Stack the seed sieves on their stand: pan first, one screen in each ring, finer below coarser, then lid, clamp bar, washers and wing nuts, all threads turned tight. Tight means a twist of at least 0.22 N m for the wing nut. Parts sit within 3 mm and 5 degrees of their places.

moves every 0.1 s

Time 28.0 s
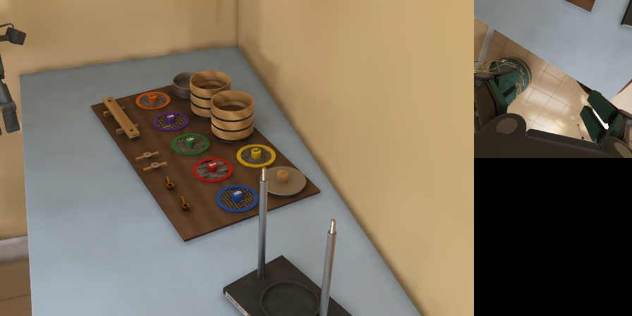C535 R395647481501600500552500415112e317523543

hold
B503500497
B512500489
B524500478
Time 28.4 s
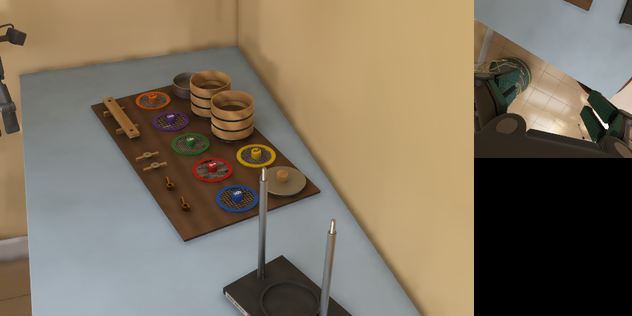C535 R397647479501600500550500414112e319523544

B535499467
R502501500 B544498457
B552498450
R500500499 B559497445
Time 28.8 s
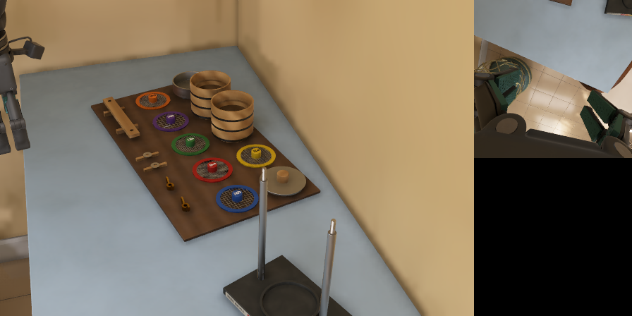C535 R406647467501600500538500408112e336522542

B563496440
R501501500 B565496440
B565497442
B562497444
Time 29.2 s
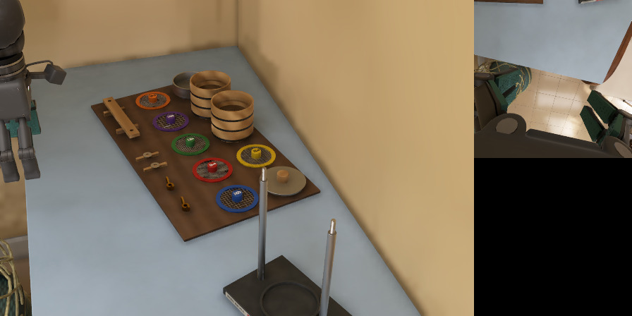C535 R417647450501600500521500402112e361522536

B557497446
B550497453
B540498463
B530499474
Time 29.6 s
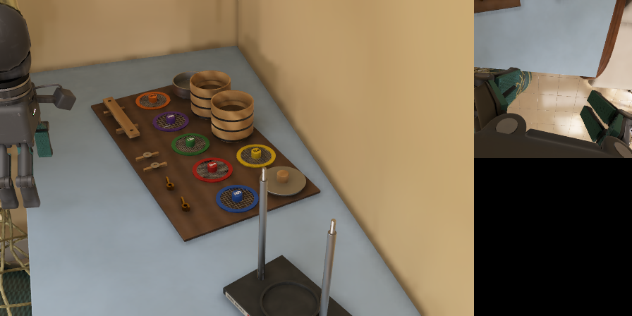C535 R422647436500600500507500400112e379522527

B519499484
R499498502
hold
hold
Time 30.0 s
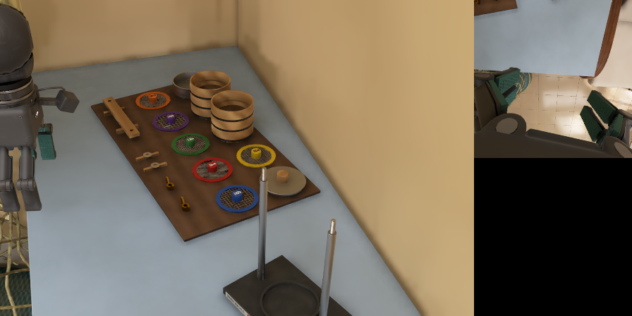C535 R423647434501600500506500400112e384522526

R500500501
hold
hold
hold
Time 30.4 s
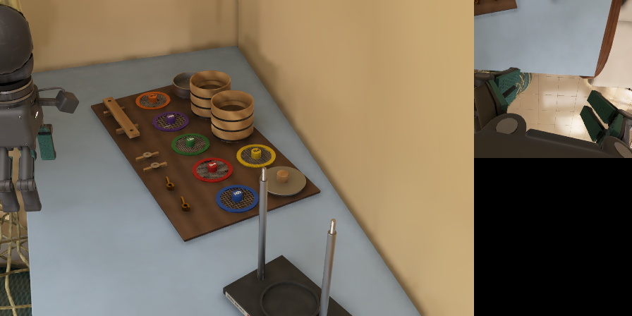C535 R423647434500600500506500400112e384522526

hold
hold
R500500502500500500460
R501503513500499500460
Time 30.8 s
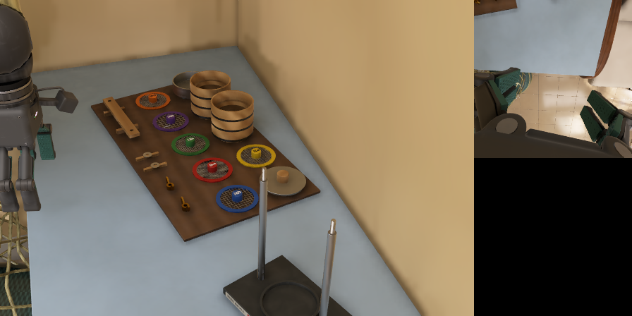C535 R423647435501600500506500400109e383522526

R503506526500498501460e489498511
R505509540500496501460e479493511
R505511549500494500460e469488505
R506511552500492499463e465486499
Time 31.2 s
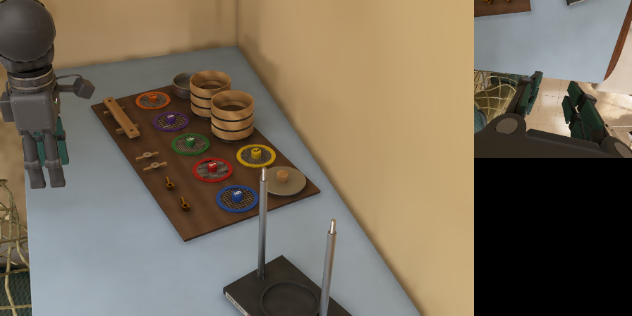C535 R426652453500600499513499401037e375520531

R506511553501492499500e471491503
R506512553501492500500e476493502
R507512553501492500500e481495502
R506512553501492500500e483494498
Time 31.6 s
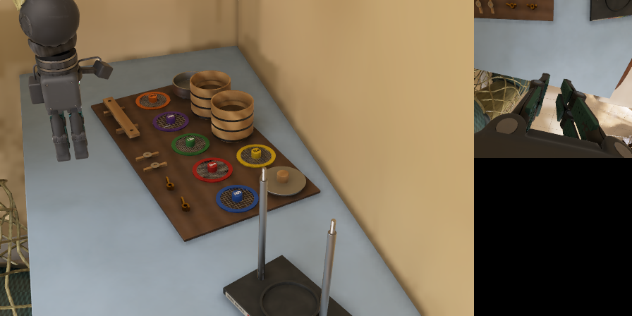C535 R429657476500600499525499403024e365517534

R506512553501492500500e487496499
R507512553501492500500e490496495
R507512553502492500500e493495489
R507512553502491499500e497497491
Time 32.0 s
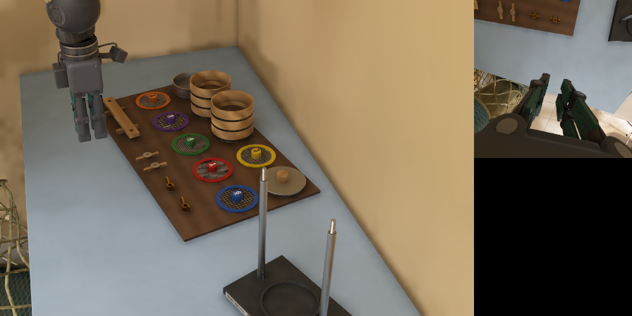C535 R433662499499600499536499407024e360516534

R507512552501491499500e501498493
R507512553501492500500e506498486
R507512554502492500500e510499486
R507512553502492500500e513501489
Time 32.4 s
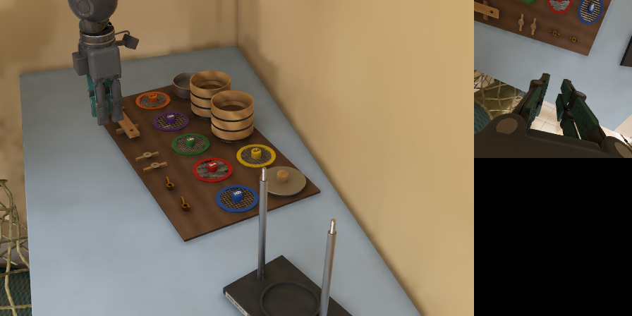C535 R436668522500600499548499412024e362516532

R507512553501492500500e516503492
R507512553501492500500e519505496
R507513553501492500500e521506498
R508513553502492500500e524508499
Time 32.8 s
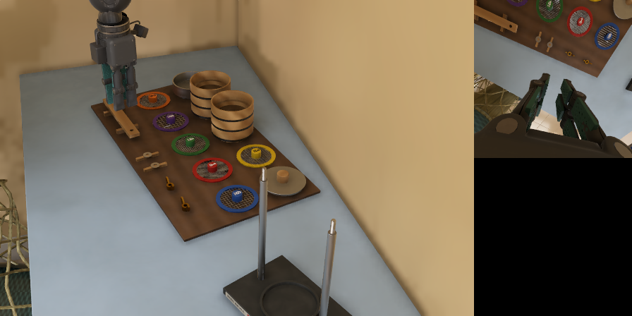C535 R439673545500600499558499419024e369518532

R508513553502492500500e527509497
R507512553501492500500e527511500
R507512553501492500500e527513504
R507512554501492500500e528515506
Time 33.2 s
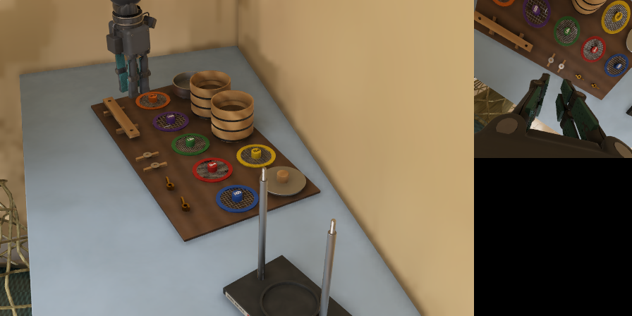C535 R443679568500600499568499426024e380523534

R508513554501492500500e528516508
R508513553501492500500e529518510
R507513553501492500500e530519510
R507513553501492500500e533522507
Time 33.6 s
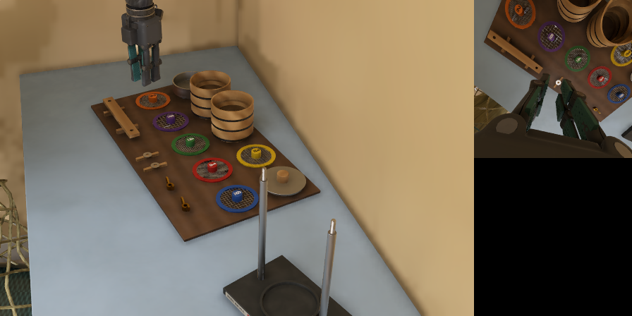C535 R446684591499600499576500435024e392531539

R507513553501492500500e536525504
R508512553502492500500e534527507
R508512553501492500500e532529510
R507513553501492499500e532532512
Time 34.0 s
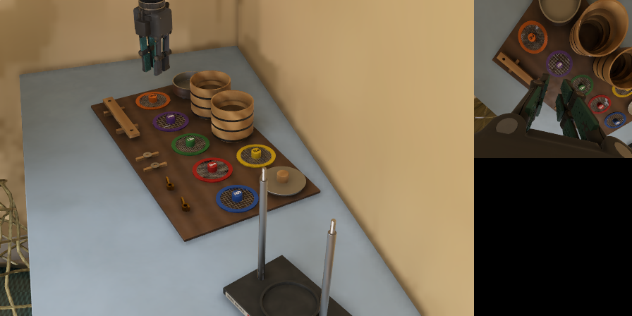C535 R450690614499600499583500445024e407543543

R507513553501492499500e530534514
R507513552501492500500e529537515
R507513553501492500500e529540515
R507514553501493500500e531545514
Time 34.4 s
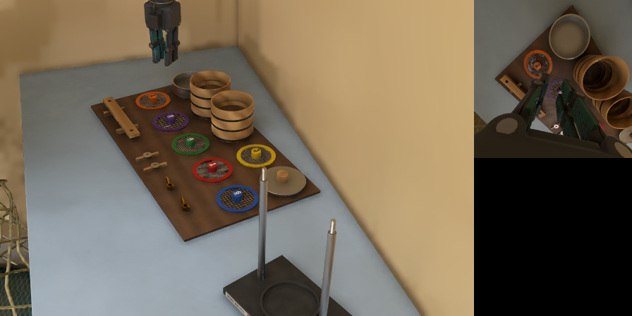C535 R453695637500600499589500455024e420559549

R506514552501495500500e532550512
R506515547e530553510
R506515540501499499500e526551509
R504513529e519541507
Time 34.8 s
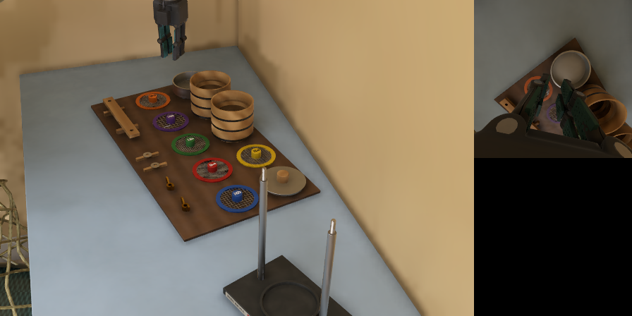C535 R456701656499600500591500458024e432581554

R502510518e509525507
R501506508e503511505
hold
R500500500
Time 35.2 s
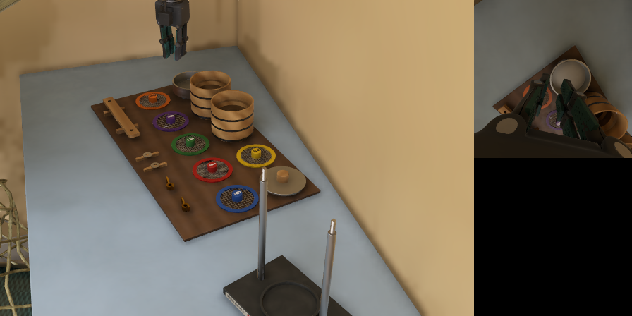C535 R457704659500600500591500458024e435588556

hold
hold
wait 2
R500513501e504512502
R500527503e511528501
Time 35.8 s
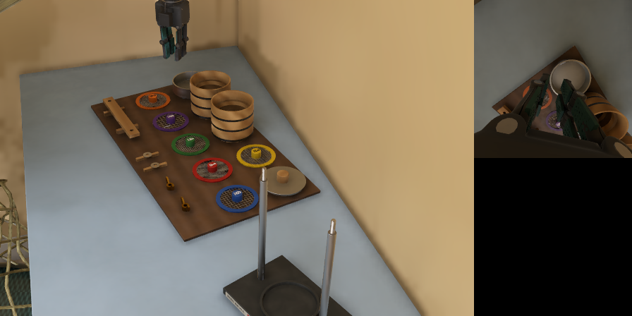C535 R457705659500600500591500458024e436590556

R500538505e513537504
R501541505e514541502
R500534503e510534502
R500523501e505521502
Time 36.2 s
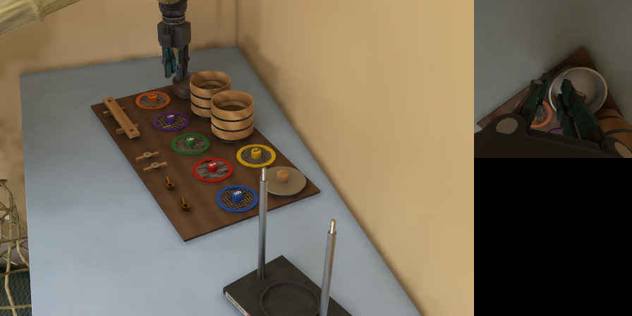C535 R457722661500600500591500458024e441606557

R500513500
R499507500
R499503500
hold
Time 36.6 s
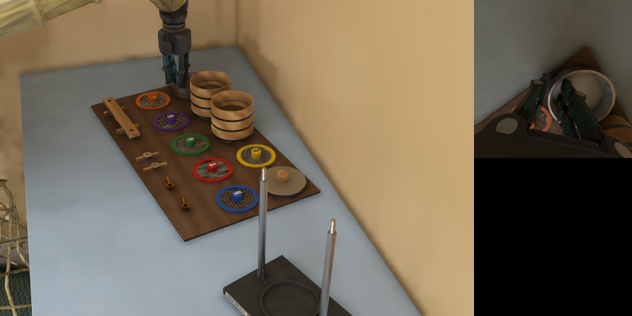C535 R457726661500600500591500458024e441609558

R500499500500500500476
hold
R500500500
hold
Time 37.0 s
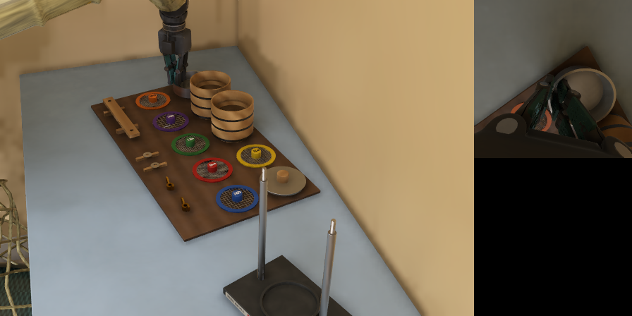C535 R457726661500600500591500458010e441609558

hold
hold
R500492500
R498484500
R492476500
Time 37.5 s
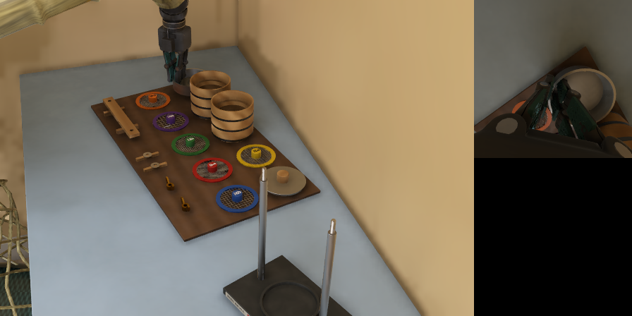C535 R457723661500600500591500458010e441606557

R485473499500498500500
R476478487500495500500e499476487
R469486473500494500500e502475478
R469493460500493500500e504475472
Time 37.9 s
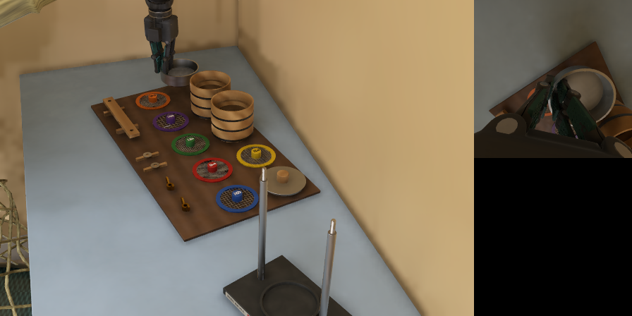C535 R447714656500600501593500463010e440596552

R473496451499492500500e505476467
R481498447499492501500
R490500444499493501500
R499500443499493501500e508486456
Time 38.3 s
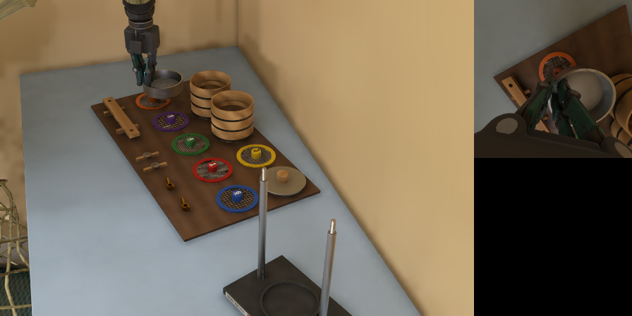C535 R438713634500600500597500474010e442585536

R506499443500493500500e509490452
R511500443500493500500e508493450
R514500444499492500500e506494451
R514500445499492500500e503494451
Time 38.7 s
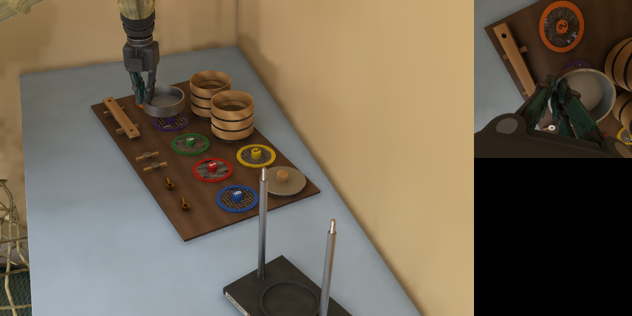C535 R442713610500600501599500485010e445582514

R515500445499493500500e502496450
R515499446499493500500e500496450
R516499446499493500500e498496449
R515499446500493500500e495497449
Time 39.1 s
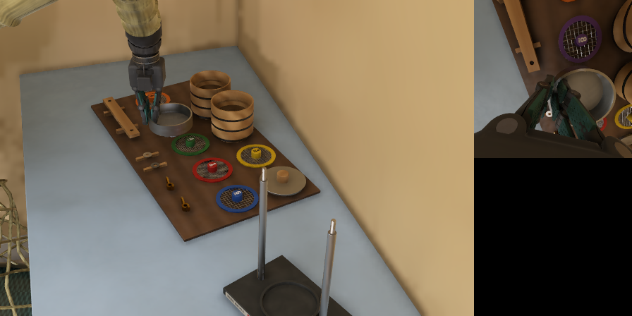C535 R448713585500600500600500496010e444580492

R515500446500493500500e493499448
R515500445499493500500e492501448
R515499446499493499500e489501449
R515499446500493499500e486500449
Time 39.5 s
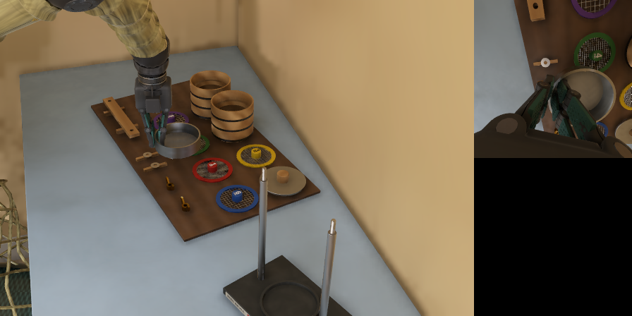C535 R454713561500600500600500507010e440580468

R515499446500493500500e484501450
R515499446499493500500e483504450
R516500446499493499500e481506451
R516499447500493499500e479506453
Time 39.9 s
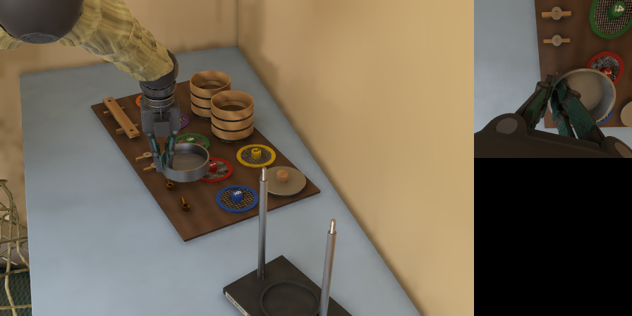C535 R460713537500600500598500518010e432582446

R515499447500493500500e477506454
R515499446499493500500e476508456
R516499446499493499500e475509458
R516499447499493499500e474509460
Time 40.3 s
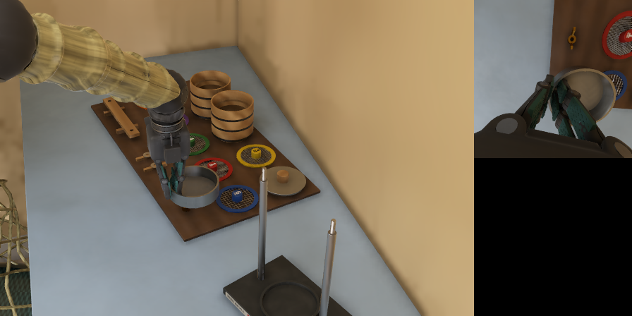C535 R466713513500600501596500528010e421586426

R515499447499493499500e473510462
R515499447500493500500e473511465
R516499446500493500500e473511467
R516499446499493499500e473513469
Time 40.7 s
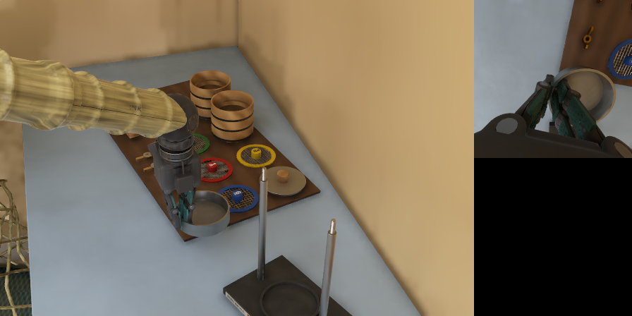C535 R472713489499600501592500539010e408591409

R516500446499493499500e474513472
R516499447499493499500e475513474
R517498448500493499500e477513477
R518499448500493500500e480513481
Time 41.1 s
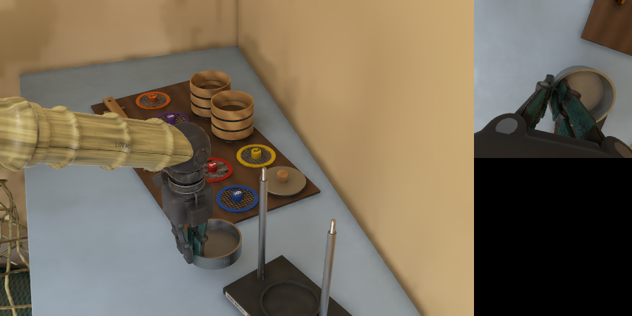C535 R478713465500600501587500549010e397598398

R521500448499493500500e485512486
R526499450499493499500e490510490
R529498453499493499500e496509494
R531499453499495499500e502509498
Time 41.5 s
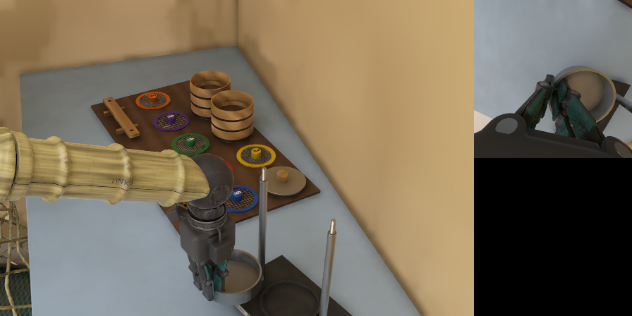C535 R488713443499600501582500558010e392603393

R532500454499497499500e505507501
R530499458e507508502
R526498463
R520498472
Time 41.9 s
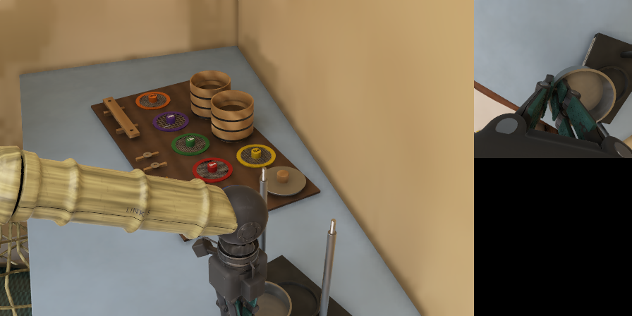C535 R500713423499600500580500560010e395606394

R513498483
R506498493
R502498499
hold
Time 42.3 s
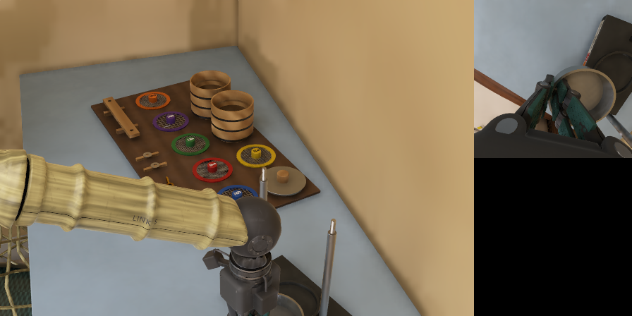C535 R504713418500600500580500560010e396607394

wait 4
R500498502
hold
hold
R499499501
hold
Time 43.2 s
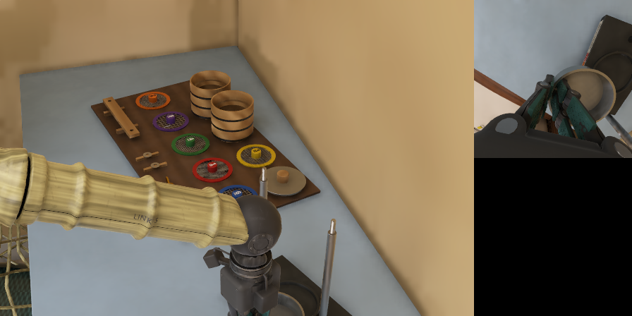C535 R504713419500600500580500560010e397606395

hold
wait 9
R501499511
R502500522501500500500
R505501534
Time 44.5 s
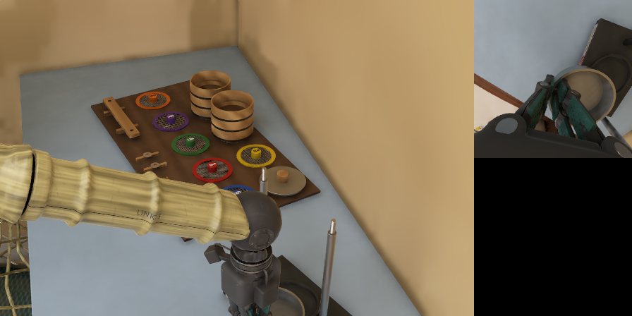C535 R505713423500600500580500560010e398606396

R509502540e520496516
R515504540e525499520
R518508534e526502521
R516513523
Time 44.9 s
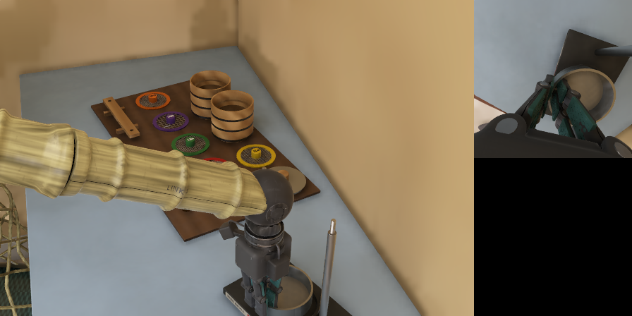C535 R511716439499600500580500560010e409605404

R511515513
R505513506
R501510501
R500507500
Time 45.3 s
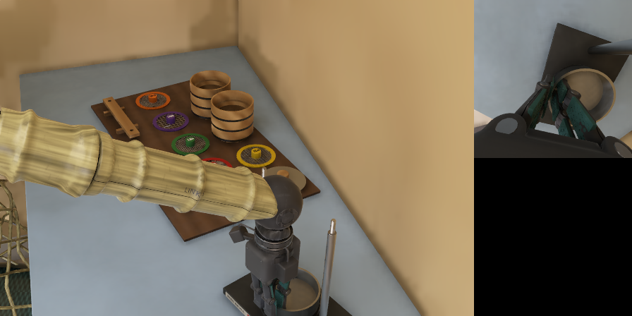C535 R514722442500600500580500560010e414607408

R500506500
R499504501
hold
R499502500
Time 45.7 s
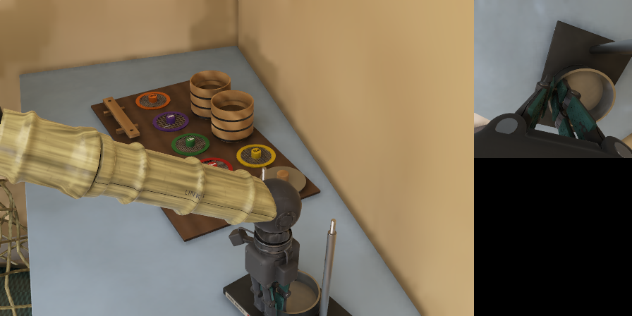C535 R514723442500600500580500560010e414607408

hold
R499502500500500500512
hold
hold
